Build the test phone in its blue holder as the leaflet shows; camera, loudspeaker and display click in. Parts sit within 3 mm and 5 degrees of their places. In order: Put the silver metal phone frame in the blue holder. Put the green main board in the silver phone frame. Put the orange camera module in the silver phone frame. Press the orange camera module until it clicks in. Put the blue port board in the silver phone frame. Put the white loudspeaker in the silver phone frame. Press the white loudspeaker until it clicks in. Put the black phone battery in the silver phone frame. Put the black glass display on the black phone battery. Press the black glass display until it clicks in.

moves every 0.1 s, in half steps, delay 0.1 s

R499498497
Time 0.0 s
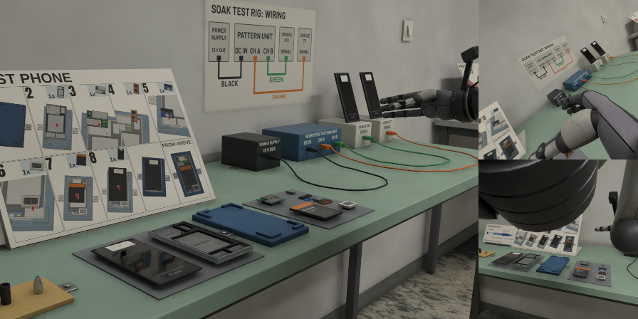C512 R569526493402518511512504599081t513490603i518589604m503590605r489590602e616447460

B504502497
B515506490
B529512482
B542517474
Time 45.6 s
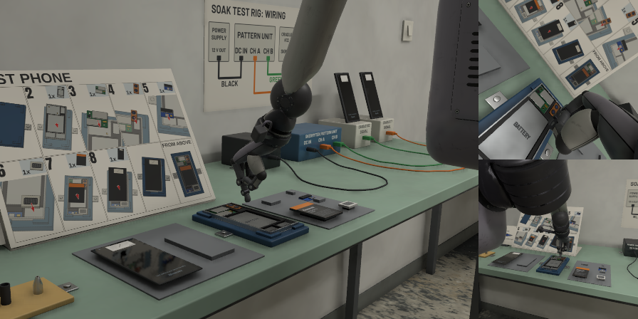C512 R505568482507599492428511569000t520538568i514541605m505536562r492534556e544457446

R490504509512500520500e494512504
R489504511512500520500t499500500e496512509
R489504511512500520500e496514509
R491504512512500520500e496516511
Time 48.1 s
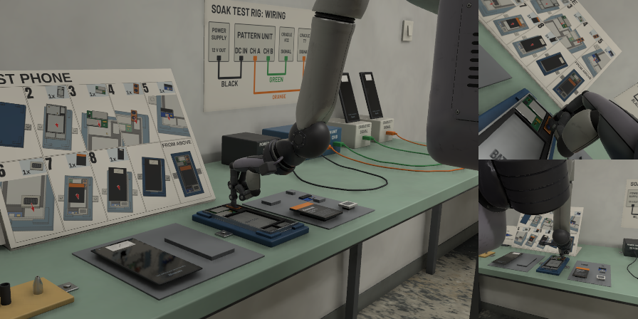C512 R499573489473595514431471566000t518537568i514540605m505536562r492534556e546467459

R501518498e499514508
R501520498
R501520498
R501520498
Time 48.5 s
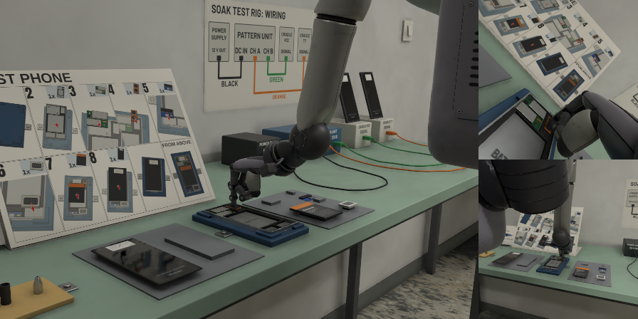C512 R499573489472595514431470566000t518537568i515540605m505536562r492534556e546468461

R497502501500500500500
R500502500499500497500
hold
hold
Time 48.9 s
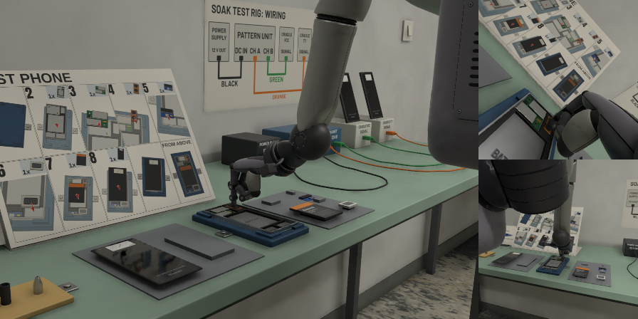C512 R499573489472595515431470566000t518537568i515539604m505536562r492534556e546468461

R501502498
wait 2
R501492498
R501478498
R501468498i500501500
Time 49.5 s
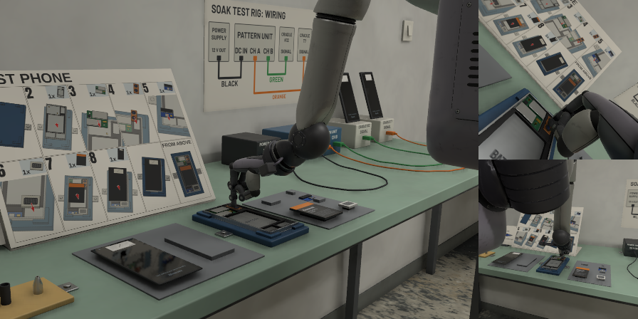C512 R499573489473595514431471566000t518537568i515540604m505536562r492534556e547468460

R501462498
R501470496
hold
hold
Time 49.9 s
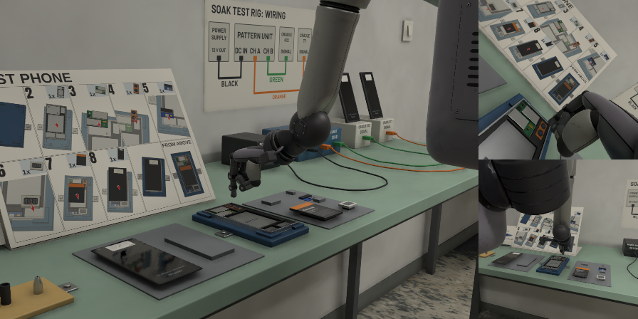C512 R499568489473595514431471566000t518537568i515540604m505536562r492534556e548463459

hold
hold
Rt499500503i499504501
Rt499497519i498517504
Rt497480534i498531503
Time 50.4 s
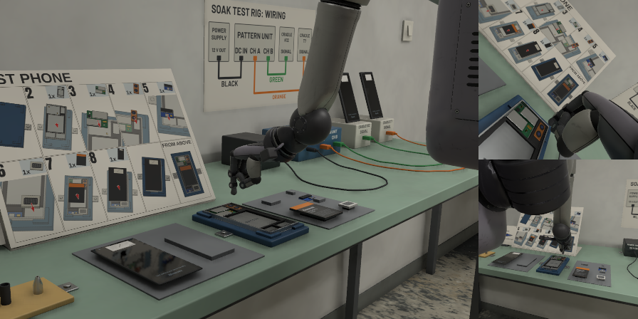C512 R499567489473595514431471566000t518537568i514541605m505536562r492534556e548462459

Rt496459533i499538500
Rt496456518i500532496
hold
hold
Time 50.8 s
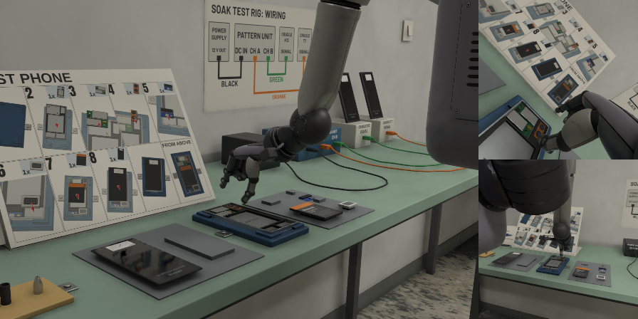C512 R499567489473595514431471566040t514504606i513577607m505536562r492534556e548462459

Rt500494498i500506498
hold
R502496501498498499500t500507500i500494499
R507494505499492497500t500513496i500488492
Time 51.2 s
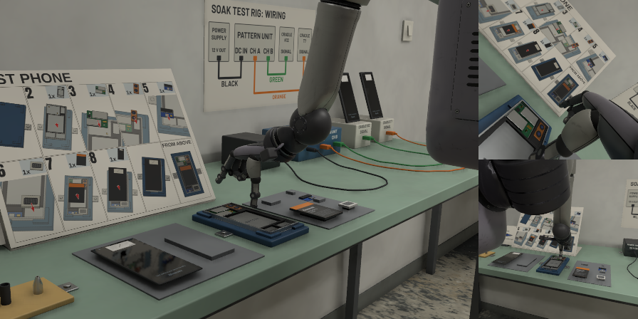C512 R499567489473595514431471566059t513490603i513587605m505536562r492534556e548462459

R513494511501484496500t500515491i500487491
R522496519502472494500t500507494i500496494
R529500524503464493500t500504493i500498495
R535502531503458493500t500503500i500497499
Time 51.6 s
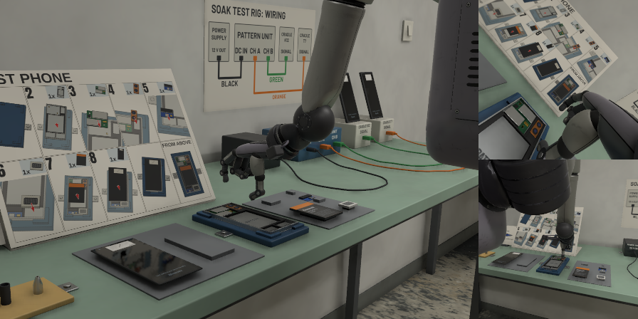C512 R500567490474596513427472562038t513504598i513573598m505536562r492534556e552461462

R539504532504454491500t500501498i500498497
R539504532502452490500t500502499i500499500
R542504531502452490500t500505499i501497500m500500498r500500498
R540504530502452490500t500500498i500501499m500501500r499500500
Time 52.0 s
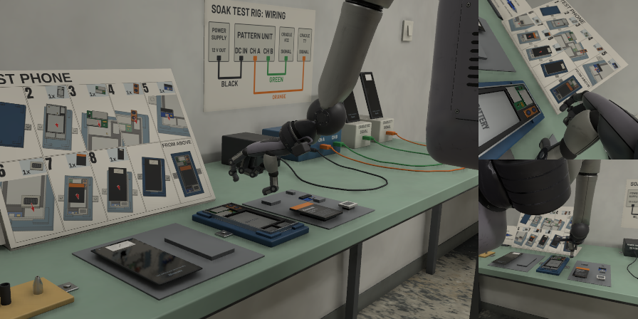C512 R506567495476597507412475540035t513506595i513571595m505536562r492534556e563462472

R541504533504452491500i500501499r499500500e600530558
R540504535506452490500m500500501r500500501e585532546
R539504537506452490500e546522524
R540506535506452490500
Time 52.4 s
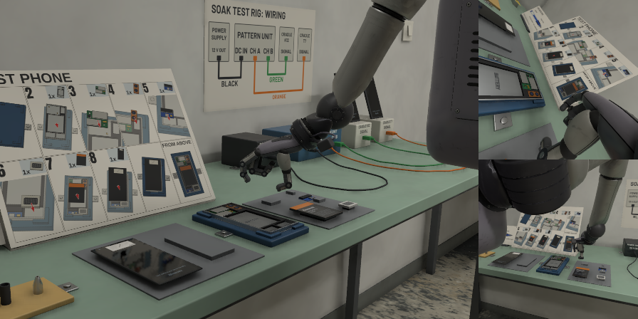C512 R513568501480598502403480514035t513507593i513572594m505537562r491534555e579466482

R540506530504452489500
R540506529502450488500
R540504529502450488500
R540504529502452488500
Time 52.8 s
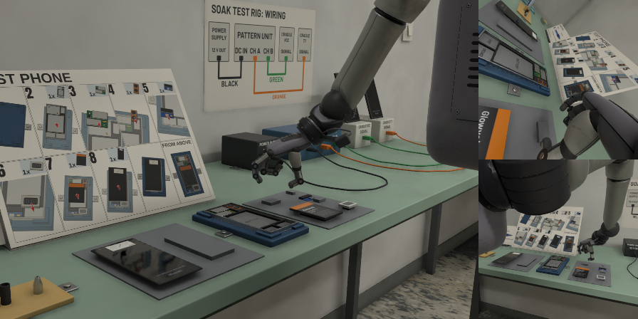C512 R519569507485599501402485486035t513507593i513572594m505536562r492534556e577468482

R539504528502452488500
R538504530502452488500
R538504530504452489500
R538504530504452489500
